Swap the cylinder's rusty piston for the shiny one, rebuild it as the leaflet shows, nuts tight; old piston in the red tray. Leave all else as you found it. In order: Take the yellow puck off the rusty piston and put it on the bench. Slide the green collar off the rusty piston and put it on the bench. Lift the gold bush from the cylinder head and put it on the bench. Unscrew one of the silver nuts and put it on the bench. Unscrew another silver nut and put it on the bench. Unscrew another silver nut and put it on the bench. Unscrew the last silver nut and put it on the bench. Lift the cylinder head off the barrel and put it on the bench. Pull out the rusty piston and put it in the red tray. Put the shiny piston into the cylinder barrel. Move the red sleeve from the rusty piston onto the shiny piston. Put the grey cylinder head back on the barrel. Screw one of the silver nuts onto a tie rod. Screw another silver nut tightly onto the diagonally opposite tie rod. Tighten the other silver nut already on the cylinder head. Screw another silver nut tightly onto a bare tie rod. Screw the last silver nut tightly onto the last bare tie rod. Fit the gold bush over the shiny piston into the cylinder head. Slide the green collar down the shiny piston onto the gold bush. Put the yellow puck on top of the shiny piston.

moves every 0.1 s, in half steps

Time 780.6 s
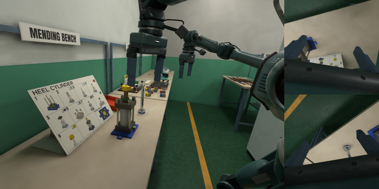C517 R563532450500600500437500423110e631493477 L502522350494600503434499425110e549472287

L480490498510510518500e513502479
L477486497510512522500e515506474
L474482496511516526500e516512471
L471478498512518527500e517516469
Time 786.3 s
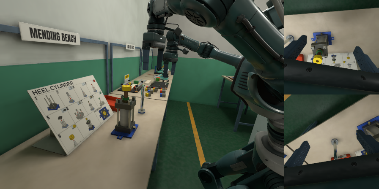C517 R536532451499600500450500413110e599493489 L508516392500600500450500413110e527475321

B562492567
B559492565
B555492560
B546493551
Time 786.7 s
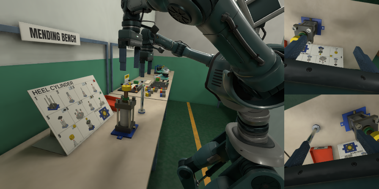C517 R502532446500600500468500405110e557493495 L486516383500600500468500405110e519475317

B536494540
B523496527
B510498512
hold
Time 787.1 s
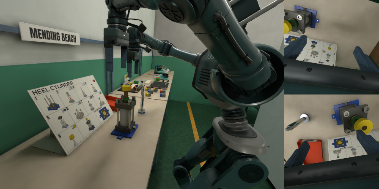C517 R487532441500600500476500403110e538493495 L477516378500600500476500403110e516475315

hold
hold
hold
hold
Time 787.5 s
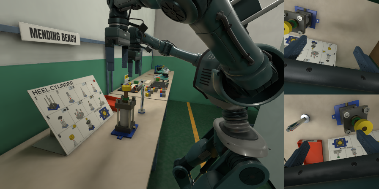C517 R488532441500600500476500403110e539493495 L478516378500600500476500403110e516475315

hold
R505500507498512496500 L502502510
R508500514497524493500 L503508523
R509500520497532493500 L504514544
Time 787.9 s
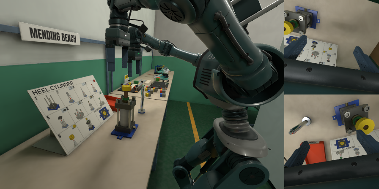C517 R489532443502600499468500405110e539494496 L478517380500600500476500403110e515475316

R511500521496534491500 L508520562500500500460
R512500523496536491500 L510524578500500500460
R511500521496536491500 L511528589500500500460e480494570
R511500521494536492500 L510530594500500500460e483496577
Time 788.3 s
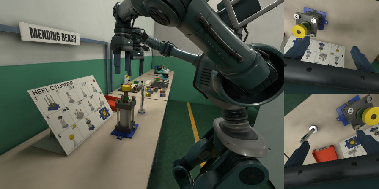C517 R492532447508600495444500417110e541494500 L480522396500600500476500403091e511474328

R511500519493536490500 L510530594500500500468e485502576
R511500519492534492500 L511526585e487506571
R511500519492534492460 L509522570e492506560
R511500519492536492460 L506516550
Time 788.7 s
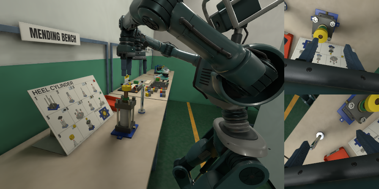C517 R494532452512598486424500435104e544496505 L482527414500600499476499403059e508475344

R510500518491536495460 L505508531
R510500518491534495460 L501504513
R510498518491534495460
R508498518491536495468 L500500500
